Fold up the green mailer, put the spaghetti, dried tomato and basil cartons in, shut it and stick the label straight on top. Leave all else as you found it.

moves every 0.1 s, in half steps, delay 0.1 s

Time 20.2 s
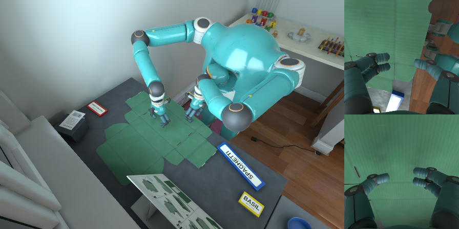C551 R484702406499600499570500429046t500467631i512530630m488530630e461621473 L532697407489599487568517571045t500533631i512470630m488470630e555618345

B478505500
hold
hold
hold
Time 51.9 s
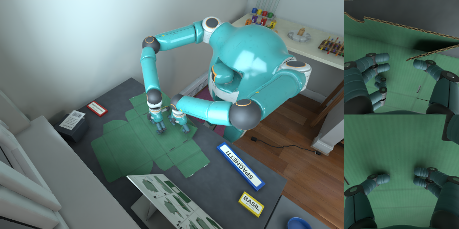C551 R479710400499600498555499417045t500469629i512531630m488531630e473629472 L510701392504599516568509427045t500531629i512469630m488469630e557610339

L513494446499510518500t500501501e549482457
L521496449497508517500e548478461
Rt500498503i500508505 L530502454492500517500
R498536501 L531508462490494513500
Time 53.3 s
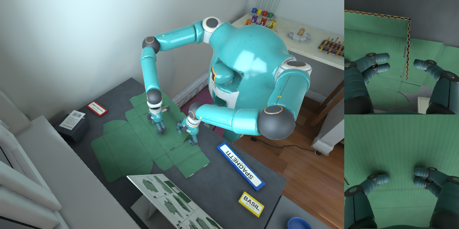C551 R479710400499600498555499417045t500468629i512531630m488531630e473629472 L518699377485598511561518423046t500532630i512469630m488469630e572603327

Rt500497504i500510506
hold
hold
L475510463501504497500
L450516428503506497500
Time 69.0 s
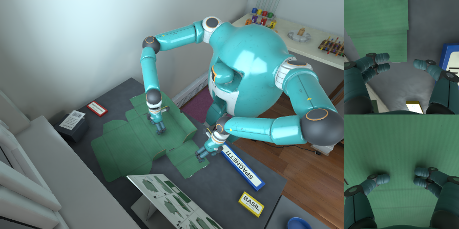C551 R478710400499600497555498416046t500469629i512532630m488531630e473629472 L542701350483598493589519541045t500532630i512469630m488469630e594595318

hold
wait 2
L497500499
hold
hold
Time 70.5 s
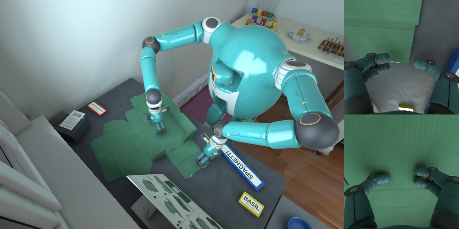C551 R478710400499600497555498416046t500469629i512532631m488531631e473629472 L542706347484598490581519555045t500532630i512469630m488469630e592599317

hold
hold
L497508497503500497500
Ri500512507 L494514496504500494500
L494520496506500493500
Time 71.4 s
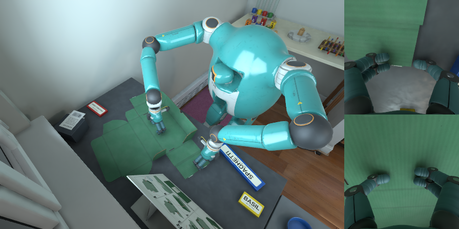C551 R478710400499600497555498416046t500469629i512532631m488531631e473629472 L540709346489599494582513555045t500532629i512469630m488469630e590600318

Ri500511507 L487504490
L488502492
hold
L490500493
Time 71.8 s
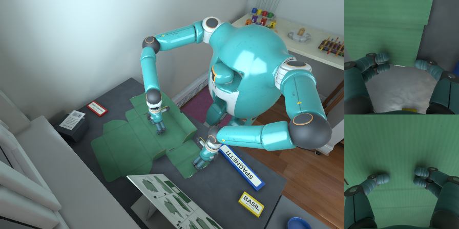C551 R478710400499600497555498416046t500469629i512532631m488531631e473629472 L539709345490599494582512556048t500534630i512469630m488469630e589600318

Lt500497500
L493500494
L494498496t500496499
Rm500501500 L494496496t500495499
L494496496498500501500
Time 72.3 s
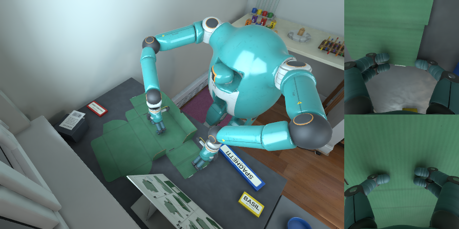C551 R478710400499600497555498416046t500469629i512532631m488531631e473629472 L539709345489599494582512555048t500535630i512469630m488469630e589600318

L494496496497500503500t500494499
L494494496496500506500
R502538505 L494490496496500506500t500494498
L492486497496500506500
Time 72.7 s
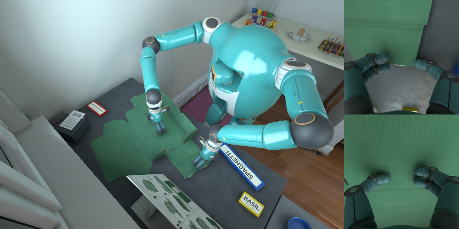C551 R478710400499600497555498416046t500469629i512532631m488531631e473629472 L539708345487599492582515555047t500534630i512469630m488469630e590600318

L490482498497502503500t500494498
Ri500510506 L491478500499506503500t500494498e502480505
L489474500499508503500
Rm500500501 L487470501501510502500
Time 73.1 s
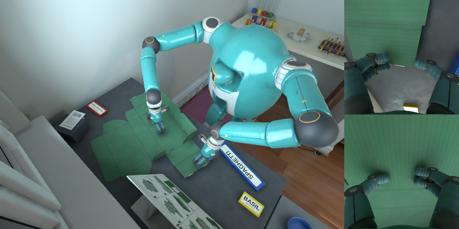C551 R478710400499600497554498416046t500469629i512532630m488531631e473629472 L539704345485598491583518553046t500533630i512469630m488469630e591597318

L487468506500512500500t500495498
Rt500500503i500510507 L484462507500514500500
L483460510500514500500t500496498
R503540507 L480458513500512500500
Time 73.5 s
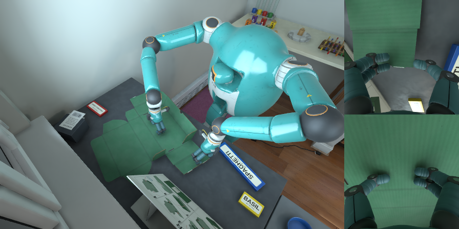C551 R478710400499600497554498416046t500469629i512532630m488531631e473629471 L537697347484598492587518546045t500532630i512469630m488469630e593592319

Ri500509507 L479458518500512500500
L478458521500514500500
Rm500499501 L476458524500514500500t500496499
L477464521500512500500e489474514
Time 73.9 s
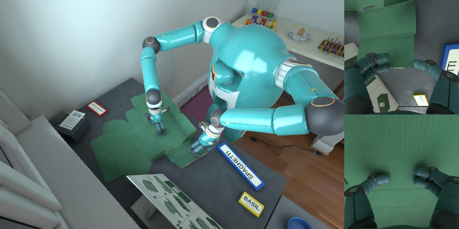C551 R478710400499600497554498416046t500469629i512532630m488531631e473629471 L535688351483598494591518538045t500532629i512469630m488469630e593587320

L488494503500502500500
Rm500499500 L503522481501492502500t500496499
L511538471501488502500
L511542471500488500500
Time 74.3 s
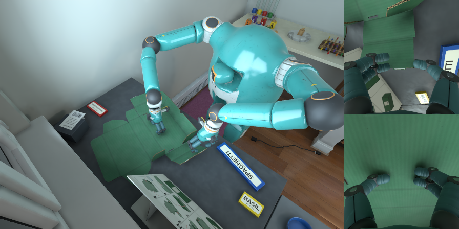C551 R478710399499600497554498416046t500469629i512532630m488531631e473629471 L534686353483598494591518536045t500532630i512469630m488469630e592586321

Ri500509507 L511542475498488501500t500497500
Ri500508507 L514542483500488500500t500501500
L515538489500488500500t500503500
R503538507 L514534492500492500500t500503500
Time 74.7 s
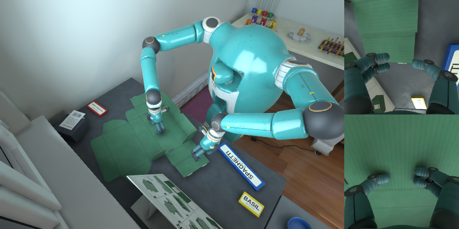C551 R478710400499600497554498416046t500469629i512532630m488531631e473629471 L537695348483598492588519544042t500529629i512469630m488469630e593591319

L517526503500504500500
L517516510500516500500e502502499
L510508509500514500500
hold
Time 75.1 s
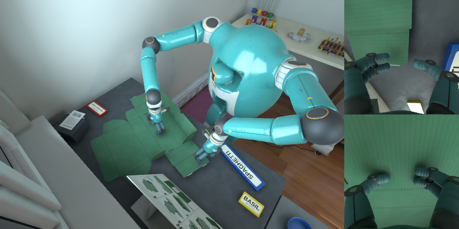C551 R478710399499600497554498416046t500469629i512532630m488531631e473629471 L541700348483598492589519542045t500531629i512469630m488469630e594594318

hold
hold
L493514494497504508500
L490524491492510517500
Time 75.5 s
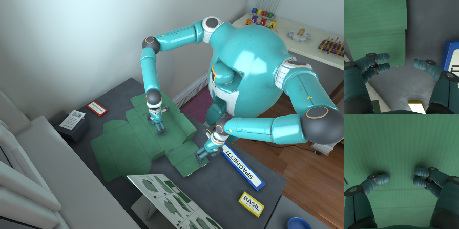C551 R478710399499600497554498416046t500469629i512532630m488531631e473629471 L541701349482598492590520540045t500531629i512469630m488469630e594594318

L490530491492512521500
Rm500500501 L488526492494510520500
Ri500507507 L484516489497506512500
L479506487498504505500
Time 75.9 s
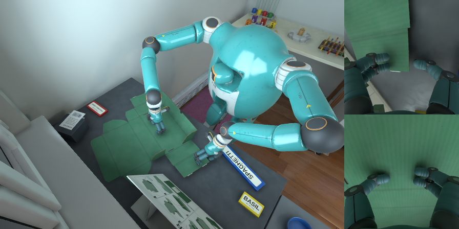C551 R478710399499600497554498416046t500469629i512532630m488531631e473629471 L539706347468594489589534532045t500531629i512469630m488469630e597601316

Rt500499502m500501500 L476498486499504503500
L480490489499506503500
L482470499499516503500
L486452513500528500500e503450512
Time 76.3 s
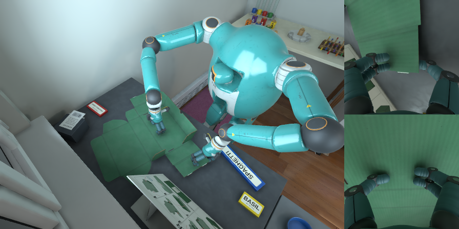C551 R478710399499600497554498416046t500468629i512531630m488531630e473629471 L535704345465593489589537527045t500532629i512469630m488469630e597601316

R502538510 L486446522500534496500e501442513
Rt500500503 L481448526501536493500e498454514
L481454530501536488500e489460516
Rt500500503 L476454535500536489500t500501500e477458521
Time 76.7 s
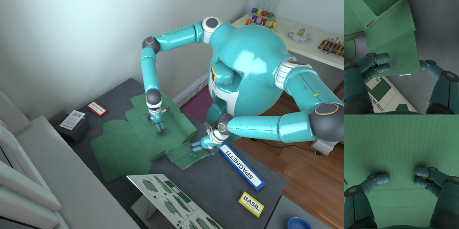C551 R478710399499600497554498416046t500468629i512531630m488531631e473629471 L532693350466594498594534504045t500532629i512469630m488469630e597591318

R502540510 L478462538500538489500e469460525
L478466538498538490500
L476468539499538492500
Rt500500502 L477474541499538492500t500499500
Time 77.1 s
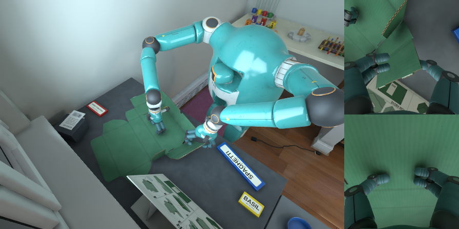C551 R478710399499600497554498416046t500469629i512532630m488531630e473629471 L528684359473596506593528478046t500533630i512469630m488469630e592582323

L475478542499538494500
Rm500499500 L475480542498538496500
L476484544498538496500
L475488546498538496500t500498500
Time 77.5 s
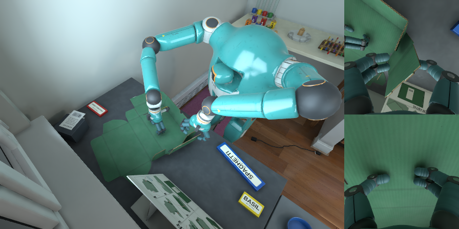C551 R478710399499600497554498416046t500468629i512532630m488531630e473629471 L523679368479597511584524452046t500533630i512469630m488469630e586580327

L474492544499538498500
L476496544500538500500e466504517
L476498544500538500500
Rt500501503 L476502544500538500500
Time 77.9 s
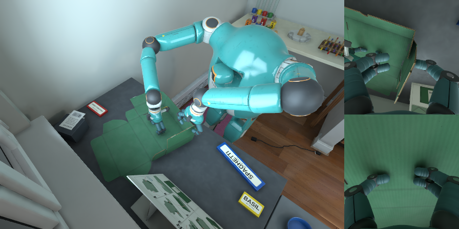C551 R478710399499600497554498416046t500468629i512532630m488531630e473629471 L519677378484597515568522430045t500532630i512469630m488469630e578581330

L477510543500534500500
L478520540500532500500
Ri500507506 L479526538502532499500
L483526530502528499500
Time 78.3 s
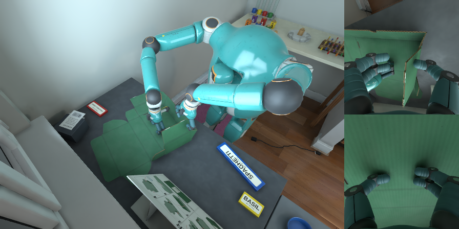C551 R478710400499600497554498416045t500469629i512532630m488531630e473629471 L514679388488598518547522415045t500532630i512469630m488469630e570584334

L497508497500514500500e499504498
Rm500501500 L513488459500500500500e532486479
L521482438500492500500
L524490435500490500500
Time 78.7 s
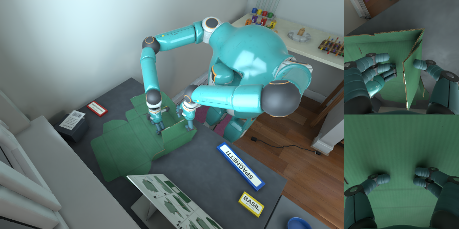C551 R478710400499600497554498416045t500469629i512533630m488531630e473629471 L515679385490598519540522411045t500532630i512469630m488469630e569586334

Ri500506507 L521498434500488500500
Ri500505507 L521506434501488497500
Rt500499503 L520514432501488497500t500501500e545506473
L518522433500488500500e540508478
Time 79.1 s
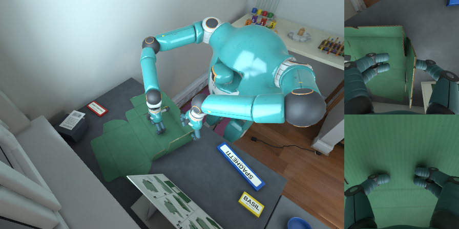C551 R478710400499600497554498416046t500469629i512532630m488531630e473629471 L521679371488598518548522415045t500531630i512469630m488469630e581586326

L513524435500490500500e537512479
L511518436499494498500
L508492448
L509466465
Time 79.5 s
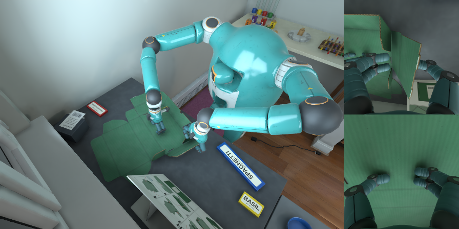C551 R478710399499600497554498416046t500469629i512532630m488531630e473629471 L524682357487598518553522418046t500532630i512469630m488469630e589588321

Ri500505507 L501446487
L494442501500500500500
L492462506
L495488502
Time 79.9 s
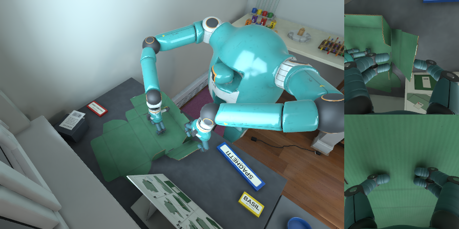C551 R478710399499600497554498416046t500469629i512532630m488531630e473629471 L525671355487598517553522418046t500532630i512469630m488469630e595585321

hold
hold
R501528508
R501518506503500501500 L494504501
R500504504i500505506 L478516514497500499500e466496513
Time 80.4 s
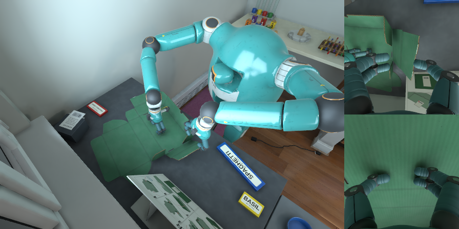C551 R478710399499600497554498416046t500469630i512532631m488531630e473629471 L525671356487598518553522418046t500532630i512469630m488469630e595584321

R498492505500500500500t500499501 L459530531495500498500e434500525
R498480505500506500500t500498500i500505503 L450538540494500496500e422508530
R501472506498512501500t500501498i500498498m500498499 L451540542494500496500
R504476520498522501500t500505497i500493495m500496499 L454542540494498496500
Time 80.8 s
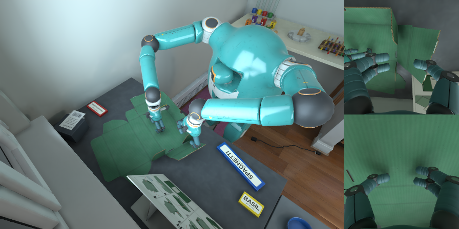C551 R478706400499600497552498414049t500468631i512536636m488531630e472627473 L516676362489598514553518417046t500532630i512469630m488469630e584585325

R507486536496530500500t500500498i500498496m500500501 L454542540494498496500
R511486550496534500500t500501499i500498497m500499501 L452542541494500496500
R515482563496536500500t500497501m500502501 L452544541495500498500e432526543
R517476573496536500500t500498500i500500499 L452542539495500498500e435526546
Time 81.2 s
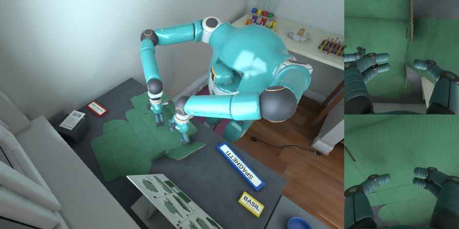C551 R480701408497600494532495405044t500470629i512531631m488530631e471624481 L506685370492599509554512417046t500532630i512469630m488469630e569589333

R520474579495534498500 L452540539494500496500e439530549
R521472582495534498500 L454538540494500496500e444534551
R521476587497536499500 L454540540495500498500e448538551
R521480587497536499500 L454542540495500498500e452542554
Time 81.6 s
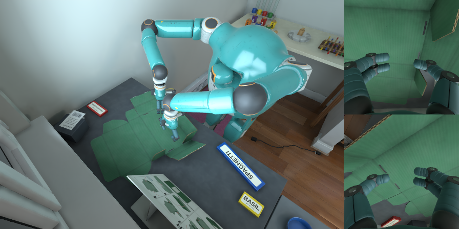C551 R484695426495599490506491401046t500468629i512531631m488531631e470619499 L496692378494600505555507416046t500532630i512469630m488469630e556595343

R520484585495536498500 L455540537494500496500e455542555
R516488580495534498500 L460534533495500498500
R512498576497534499500 L468534527495500498500
R506506563496534500500 L474528520
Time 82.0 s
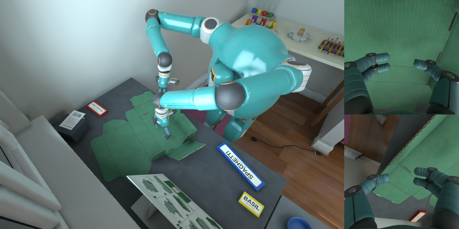C551 R488691443493599488480487403046t500468629i512531631m488531631e474613518 L486700386497600501555502416046t500532630i512469630m488469630e546604355

R502520554496536500500 L482530514
R495534537495536498500 L491532509
R489542525496532500500 L497532503
R490532513497520499500 L500522500
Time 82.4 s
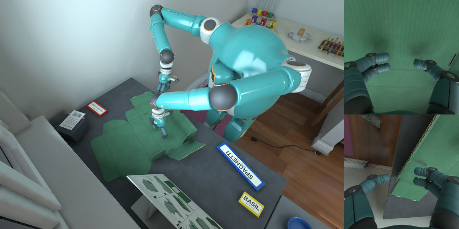C551 R487696454489599486456483412046t500468629i512531631m488531631e480612529 L483706389497600499555501416046t500532630i512469630m488469630e543611360

hold
hold
L502502499499500498500
hold
